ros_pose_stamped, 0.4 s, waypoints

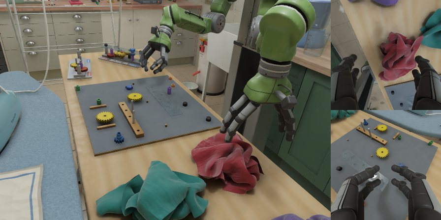R 442 -8 100, 56 42 -72, 61 -79 1, 25, tips 18 -21 147, 18 20 147, -18 20 146, -18 -21 146. L 377 536 122, 0 0 -100, 95 -32 0, 126, tips 18 74 147, 18 -74 147, -18 -74 147, -18 74 147. Base. Camera 787 893 454, -37 -79 -49, -91 40 4
right_pose: {position: {x: 0.4419, y: -0.0075, z: 0.0996}, orientation: {x: -0.877, y: -0.298, z: -0.358, w: 0.117}}
right_gripper: {position: 0.0254}
right_thumb: {thumb_x: 0.0184, thumb_y: -0.0211, thumb_z: 0.1469}
right_index: {index_x: 0.0184, index_y: 0.0203, index_z: 0.1468}
right_middle: {middle_x: -0.0184, middle_y: 0.0205, middle_z: 0.1464}
right_ring: {ring_x: -0.0184, ring_y: -0.0206, ring_z: 0.1463}
left_pose: {position: {x: 0.3768, y: 0.5364, z: 0.1222}, orientation: {x: -0.812, y: -0.584, z: 0.000, w: 0.000}}
left_gripper: {position: 0.1261}
left_thumb: {thumb_x: 0.0184, thumb_y: 0.0740, thumb_z: 0.1466}
left_index: {index_x: 0.0184, index_y: -0.0741, index_z: 0.1465}
left_middle: {middle_x: -0.0184, middle_y: -0.0741, middle_z: 0.1465}
left_ring: {ring_x: -0.0184, ring_y: 0.0741, ring_z: 0.1465}
base: {forward: 0.0000, left: 0.0000, turn_left: 0.000}

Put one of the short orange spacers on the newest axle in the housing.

right_pose: {position: {x: 0.3458, y: 0.0172, z: 0.0692}, orientation: {x: -0.847, y: -0.364, z: -0.356, w: 0.153}}
right_thumb: {thumb_x: 0.0184, thumb_y: -0.0206, thumb_z: 0.1469}
right_index: {index_x: 0.0184, index_y: 0.0204, index_z: 0.1467}
right_middle: {middle_x: -0.0184, middle_y: 0.0201, middle_z: 0.1463}
right_ring: {ring_x: -0.0184, ring_y: -0.0202, ring_z: 0.1462}
left_pose: {position: {x: 0.3770, y: 0.5361, z: 0.1223}, orientation: {x: -0.812, y: -0.584, z: 0.000, w: 0.000}}
base: {forward: 0.0001, left: 0.0000, turn_left: 0.000}
